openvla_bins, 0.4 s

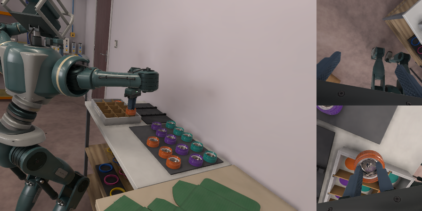R -159 15 1192, -15 95 29, -42 20 -89, 27. L -692 -323 1347, -15 94 30, 89 26 -37, 110. Base. Camera 499, 15 -94 -30

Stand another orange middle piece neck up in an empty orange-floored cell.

81 102 186 128 128 128 80 128 128 128 128 128 128 255 128 128 128
